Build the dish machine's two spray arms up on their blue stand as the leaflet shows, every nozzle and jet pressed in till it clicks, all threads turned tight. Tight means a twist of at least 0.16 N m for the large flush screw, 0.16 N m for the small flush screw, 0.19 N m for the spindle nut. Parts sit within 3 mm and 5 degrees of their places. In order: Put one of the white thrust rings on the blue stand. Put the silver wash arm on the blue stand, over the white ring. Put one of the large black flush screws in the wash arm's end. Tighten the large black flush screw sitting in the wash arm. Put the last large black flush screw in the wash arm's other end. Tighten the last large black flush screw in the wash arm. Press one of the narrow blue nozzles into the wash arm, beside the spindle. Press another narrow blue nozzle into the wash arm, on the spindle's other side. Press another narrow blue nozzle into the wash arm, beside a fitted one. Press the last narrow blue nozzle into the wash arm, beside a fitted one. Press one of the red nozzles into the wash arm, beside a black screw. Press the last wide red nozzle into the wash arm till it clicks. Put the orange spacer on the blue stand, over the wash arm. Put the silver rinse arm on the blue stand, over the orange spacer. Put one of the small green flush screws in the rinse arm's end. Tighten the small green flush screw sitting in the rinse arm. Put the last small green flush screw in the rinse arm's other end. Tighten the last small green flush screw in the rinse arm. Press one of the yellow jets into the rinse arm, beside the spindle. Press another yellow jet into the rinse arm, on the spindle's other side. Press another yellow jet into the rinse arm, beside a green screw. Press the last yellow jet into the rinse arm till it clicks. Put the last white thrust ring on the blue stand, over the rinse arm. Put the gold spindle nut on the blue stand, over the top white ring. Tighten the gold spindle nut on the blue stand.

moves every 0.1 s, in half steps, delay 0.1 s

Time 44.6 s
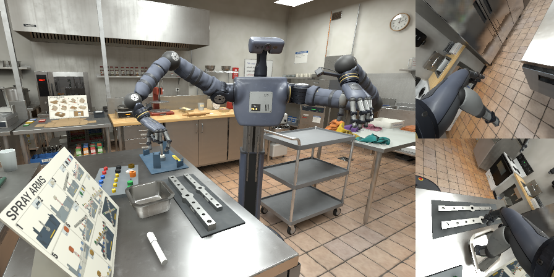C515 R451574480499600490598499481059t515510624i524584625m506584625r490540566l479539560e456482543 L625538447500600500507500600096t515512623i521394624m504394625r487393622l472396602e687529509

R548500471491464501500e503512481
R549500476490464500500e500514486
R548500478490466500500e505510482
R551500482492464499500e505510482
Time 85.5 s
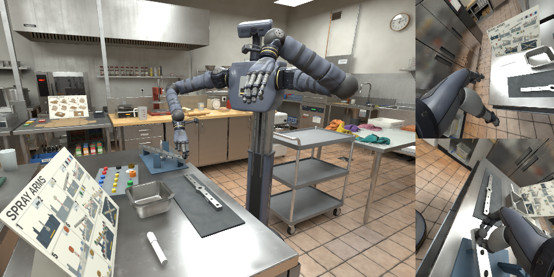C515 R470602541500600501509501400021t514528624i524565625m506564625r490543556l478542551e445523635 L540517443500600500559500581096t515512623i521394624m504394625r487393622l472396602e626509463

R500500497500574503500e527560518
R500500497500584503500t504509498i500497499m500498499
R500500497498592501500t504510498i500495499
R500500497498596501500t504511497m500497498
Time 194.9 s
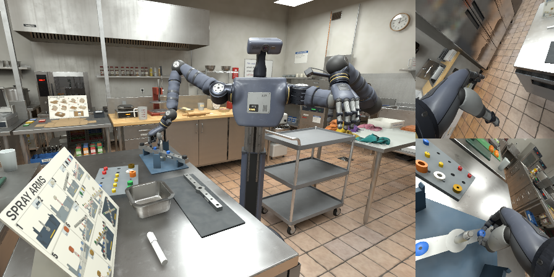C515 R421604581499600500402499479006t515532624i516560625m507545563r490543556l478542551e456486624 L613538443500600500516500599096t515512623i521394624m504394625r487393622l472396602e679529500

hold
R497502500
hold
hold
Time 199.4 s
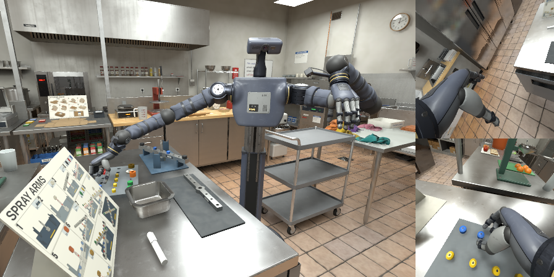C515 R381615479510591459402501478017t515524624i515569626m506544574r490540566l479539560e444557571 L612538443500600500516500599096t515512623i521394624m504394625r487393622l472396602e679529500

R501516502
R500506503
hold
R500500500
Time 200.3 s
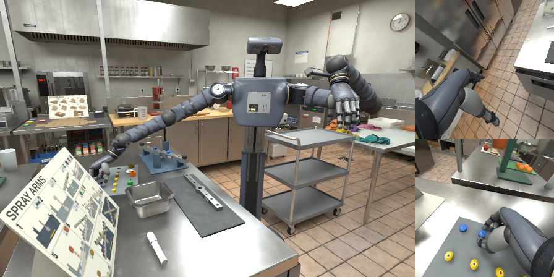C515 R381617479510591459402501478010t515528624i516563626m506544574r490540566l479539560e444558571 L612538443500600500516500599096t515512623i521394624m504394625r487393622l472396602e679529500

Rt500503500i500495500
Rt499500500i500499500
Rt500506499i501494498m500500499r500500499l500500499
Rt501512497i502489496m500500497r500500497l501500497
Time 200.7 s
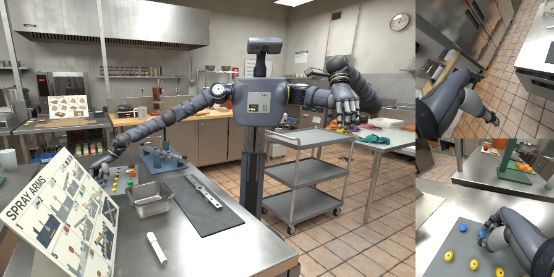C515 R381617479510591459402501478008t515529624i516561626m506544574r490540566l479539560e444558570 L612538443500600500516500599096t515512623i521394624m504394625r487393622l472396602e679529500

Rt501516495i502486495
Rm500500497r500500497
Rt501516495i502485495m500500497r500500497l501500497
Rt502515496m500500497
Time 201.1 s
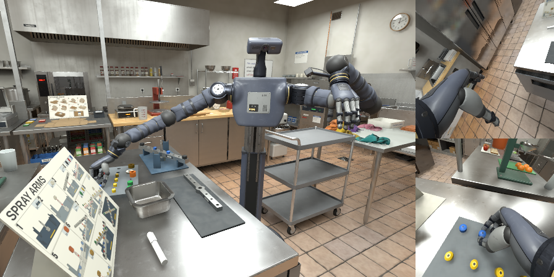C515 R381617479510591459402501478006t515531624i516560625m506544570r490540561l479539556e444558571 L612538443500600500516500599096t515512623i521394624m504394625r487393622l472396602e679529500

Rm500500497r500500497
Rm500500497r500501497l500500498
R501494502
R502474503m500500497r500501497l500501498
R505452507500498500500
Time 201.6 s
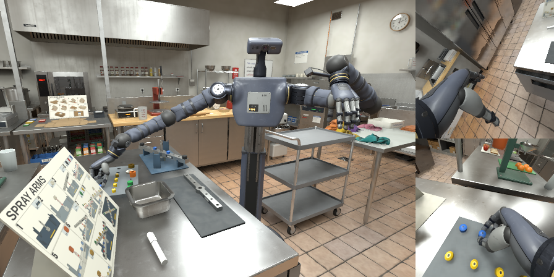C515 R381616479510591459402501478006t515531624i516560625m506544567r490541558l479539553e444557572 L612538443500600500516500599096t515512623i521394624m504394625r487393622l472396602e679529500

R521440527500490500500e475450559
R540440550500482500500m500500497r499501499l500501499
R551442562499478498500
R555446561499476498500
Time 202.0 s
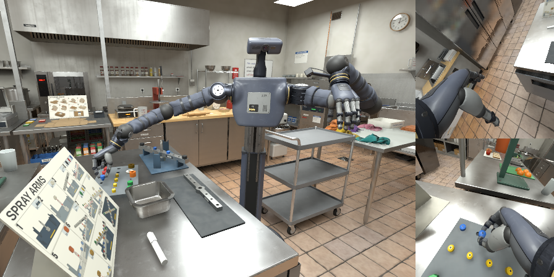C515 R387603487513591460405500470006t515531624i516560625m506544564r490541557l479540552e438541588 L612538443500600500516500599096t515512623i521394624m504394625r487393622l472396602e679529500

R559448556500474500500m500501499r500501499l500501499e490310534 Le500498500
R561452555500474497500e508308504
R559456564500474497500
R562464571500474497500
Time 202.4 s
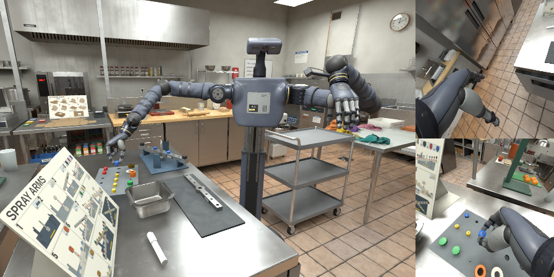C515 R400591502521591464413500450007t515531624i516560625m507545563r490542556l478541551e438503592 L612538443500600500516500599096t515512623i521394624m504394625r487393622l472396602e679529500

R565476579500472497500e538384488
R569488581499472498500e535414495
R575498579500470497500e531436503
R568500577500470500500e528450505
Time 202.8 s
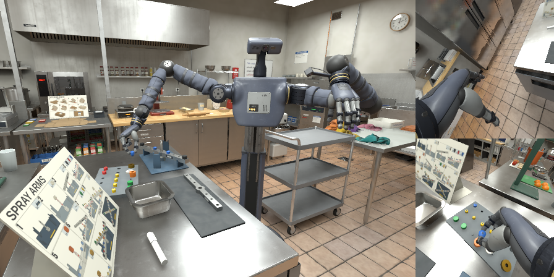C515 R414588519528591469425500434007t515531624i516560625m507545563r490542556l478541551e446484593 L612538443500600500516500599096t515512623i521394624m504394625r487393622l472396602e679529500

R570500576500470500500
R571500577499470498500
R569502578499468498500
R568506577502468499500
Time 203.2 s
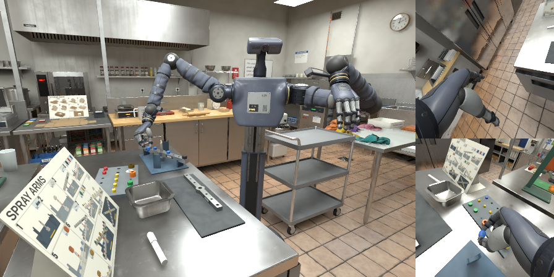C515 R427588535534591474439500421007t515531624i516560625m507545563r490542556l478541551e451476596 L612538443500600500516500599096t515512623i521394624m504394625r487393622l472396602e679529500

R566516573502470499500
R564526570499472498500
R555530561499476498500
R544528550502480499500
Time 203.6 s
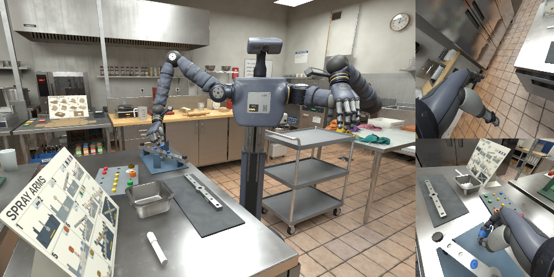C515 R442593553539591483459500409007t515531624i516560625m507545563r490542556l478541551e451476599 L612538443500600500516500599096t515512623i521394624m504394625r487393622l472396602e679529500

R527520532502486499500
R511508512
hold
hold
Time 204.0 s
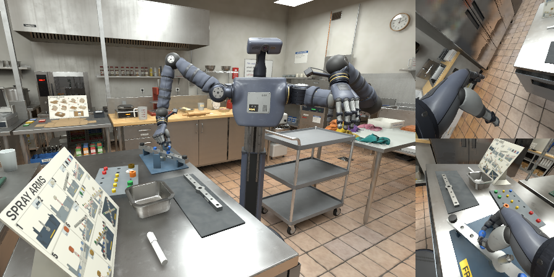C515 R446595557540590485464501407007t515531624i516560625m507545563r490542556l478541551e451478599 L612538443500600500516500599096t515512623i521394624m504394625r487393622l472396602e679529500

hold
R503500500
R506504498
R508504497
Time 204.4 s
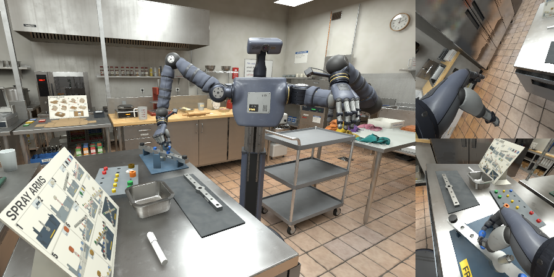C515 R446596557540591486464501407007t515531624i516560625m507545563r490542556l478541551e450478599 L612538443500600500516500599096t515512623i521394624m504394625r487393622l472396602e679529500

R509504496
R509504496
R509506496
R508506497
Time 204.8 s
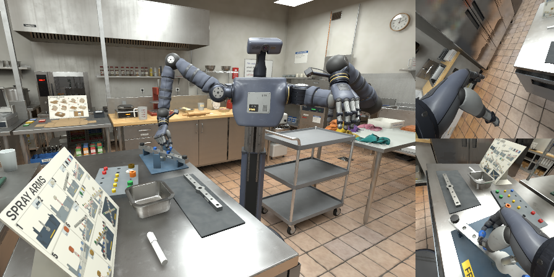C515 R448596556540590486465501407007t515531624i516560625m507545563r490542556l478541551e450479600 L612538443500600500516500599096t515512623i521394624m504394625r487393622l472396602e679529500

R508504497
R509504496
R509504496
R509504496t503515495r500501500
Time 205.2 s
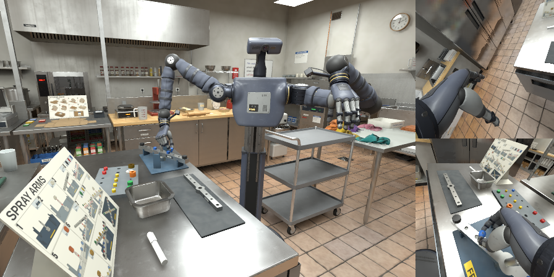C515 R450598555540590486465501407007t515531624i516560625m507545563r490542556l478541551e450480601 L612538443500600500516500599096t515512623i521394624m504394625r487393622l472396602e679529500

R509504496
R508506497
R506506498
R506508498
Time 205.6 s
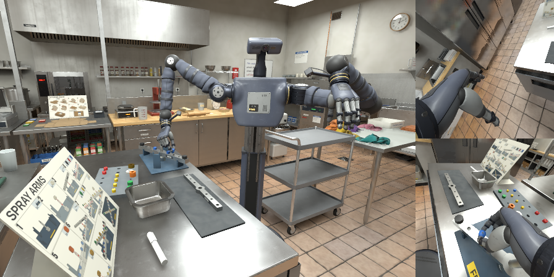C515 R452599555540590486464501407007t516531624i516560625m507545563r490543556l478541551e449481602 L612538443500600500516500599096t515512623i521394624m504394625r487393622l472396602e679529500

R504508499
R502510499
R500510500
R500510500
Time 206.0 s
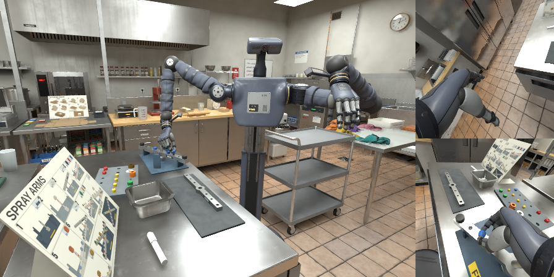C515 R453601554540590486464501407007t516531624i516560625m507545563r490543556l478541551e448483602 L612538443500600500516500599096t515512623i521394624m504394625r487393622l472396602e679529500

R498510501
R501508502
hold
hold
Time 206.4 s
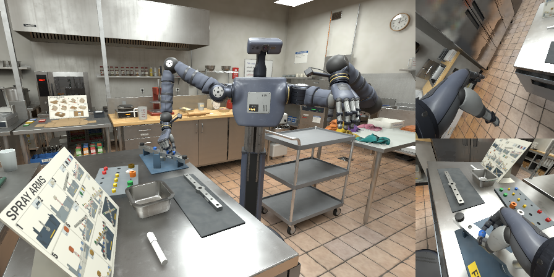C515 R453602554540590485464501407006t516531624i516560625m507545563r490543556l478541551e447484603 L612538443500600500516500599096t515512623i521394624m504394625r487393622l472396602e679529500

R500502500500500500500t501515495
R500504500t501523491i504477490
R500506500t502525490i505475489
R500508500t502525490i503474488
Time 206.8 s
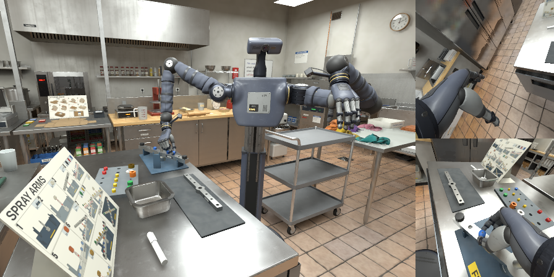C515 R452602554540591485464501407006t516532624i520560626m506545563r490543556l478541551e447484603 L612538443500600500516500599096t515512623i521394624m504394625r487393622l472396602e679529500

R502510499
R500514500t505525491
R498518501
R498520501
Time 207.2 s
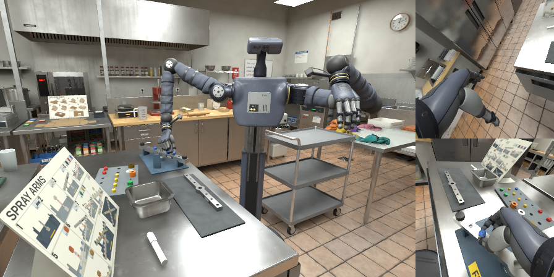C515 R453604554540590485464500407006t516532624i517560625m506545563r490543556l478541551e447486603 L613538443500600500516500599096t515512623i521394624m504394625r487393622l472396602e679529500

R500522500
R497502500500500500500t501525490
R500502500
hold
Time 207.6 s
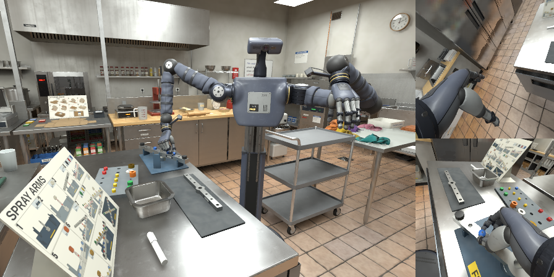C515 R452604554540590485464500407006t516532624i517560625m506545563r490543556l478541551e447486603 L612538443500600500516500599096t515512623i521394624m504394625r487393622l472396602e679529500

R500502500
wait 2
R500500500
hold
Rt503525490
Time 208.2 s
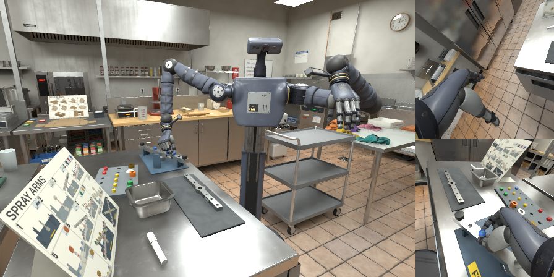C515 R452604554540590485464500407006t515532624i517560625m506545563r490543556l478541551e447486603 L612538443500600500516500599096t515512623i521394624m504394625r487393622l472396602e679529500

hold
Rt503522493i503478491
R500502500t501509498i501490497
R502502499502502499500t500499500i498500500
Rt499498500i492503500
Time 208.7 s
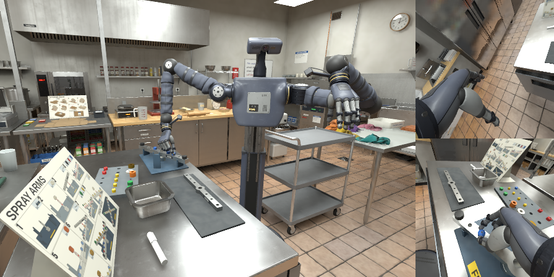C515 R453604554540590485464501407007t514531624i520560626m506545563r490543556l478541551e447486603 L612538443500600500516500599096t515512623i521394624m504394625r487393622l472396602e679529500

R500502500503502500500t501497500i497503500
R498502501502504499500t501496500i499504500
Rt501495500i499506499m500499504r500498503l500500502
R501482502500500500500t500497500m500498507r500497504l500499503
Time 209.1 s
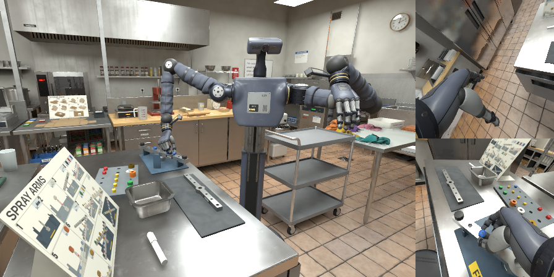C515 R452604554541590485462502408014t515526624i517566625m506545564r490542557l478541552e447486603 L612538443500600500516500599096t515512623i521394624m504394625r487393622l472396602e679529500

R502460499498498501500i498503500m500499508r500498507l501498506
R502446499498496501500m500499507l500499503
R503442500498496501500m500500505r500499504
R500460500m500500502r500500502l500500502
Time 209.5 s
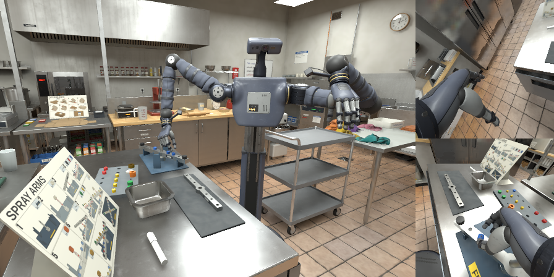C515 R453594554540591485464501407016t515525624i515569626m507543572r490540563l478540555e452476602 L612538443500600500516500599096t515512623i521394624m504394625r487393622l472396602e679529500

R500484500m500500502r500500502
Rr500500502
Rl500500502
Rr500500501
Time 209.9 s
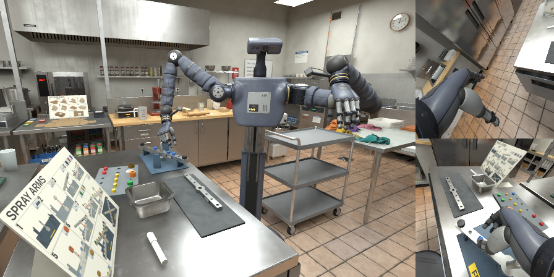C515 R453592554540590485464500407016t515525624i515568626m507543574r490540565l478540558e454474601 L612538443500600500516500599096t515512623i521394624m504394625r487393622l472396602e679529500

hold
Rl501500501 B501500502
B506500509
B513500520
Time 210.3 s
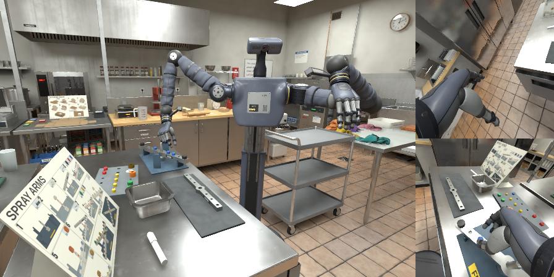C515 R453592551540590485466500406015t515525624i515568626m507543574r490540566l479540559e453474599 L614537443500600500514500599096t515512623i521394624m504394625r487393622l472396602e680529500

B521501533
R500502490 L503504490 B528501545
B534502554
L505504497 B539502562
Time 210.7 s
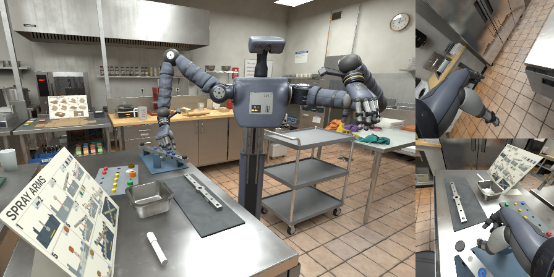C515 R459592520542590492480500402015t515525624i515568626m507543574r490540566l479540559e452474572 L634538436500600500500500600096t515512623i521394624m504394625r487393622l472396602e690529502

R503498498500498500500 B544503568
B547503572
B549503575
L503502498 B550504576
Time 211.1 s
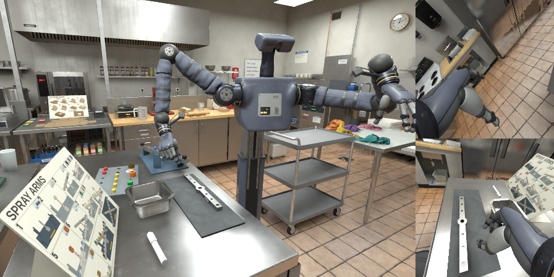C515 R474592481543590500500500400015t515525624i515568626m507543574r490540566l479540559e458474525 L662538433500600500481500598096t515512623i521394624m504394625r487393622l472396602e705529509

B549504576
B547503572
B543503566
B539503561
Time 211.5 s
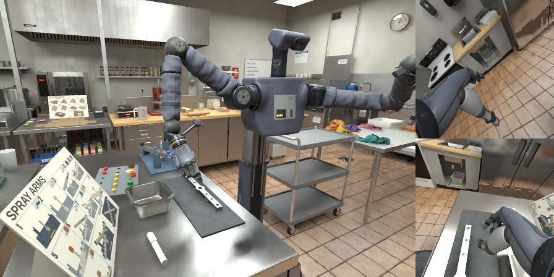C515 R504592436541590511524501403015t515525624i515568626m507543574r490540566l479540559e475474480 L698538436500600500457500590096t515512623i521394624m504394625r487393622l472396602e719529519

B534502552
R498500504 B528502541
L497498502 B521501531
B514501519
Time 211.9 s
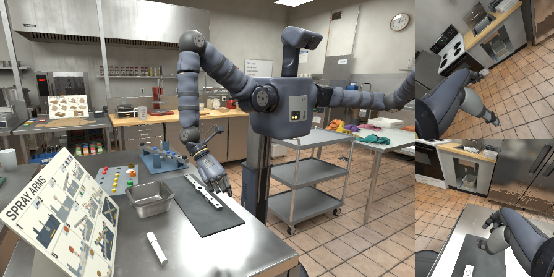C515 R521592418540590516535501406015t515525624i515568626m507543574r490540566l479540559e490474454 L714538440500600500447500585096t515512623i521394624m504394625r487393622l472396602e727529527

R495498506 L494496502 B506501508
B501501499
B499501490
R498500501500502500500 B499501481
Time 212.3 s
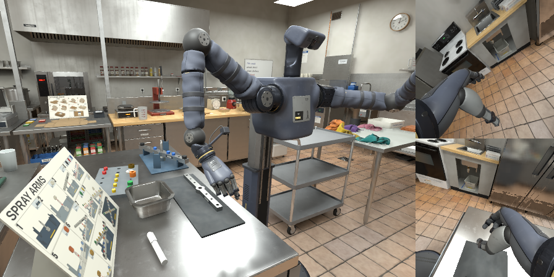C515 R521592418540590515535500406015t515525624i515568626m507543574r490540566l479540559e491474453 L714538439500600500447500585096t515512623i521394624m504394625r487393622l472396602e727529525

B500501472
R499500498 L499502496 B500501464
B500501457
R497500502 B500501450
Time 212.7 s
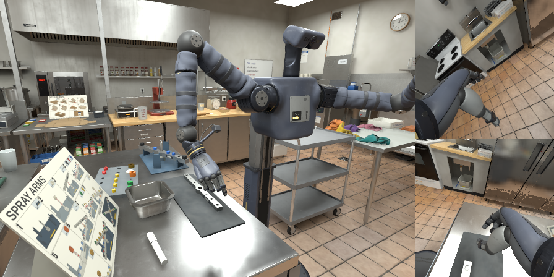C515 R508592427541590510522501403015t515525624i515568626m507543574r490540566l479540559e484474464 L702538423500600500458500591096t515512623i521394624m504394625r487393622l472396602e726529511

B500501444
L498498501 B500501438
B500501433
R500500500 L499500498 B500501428
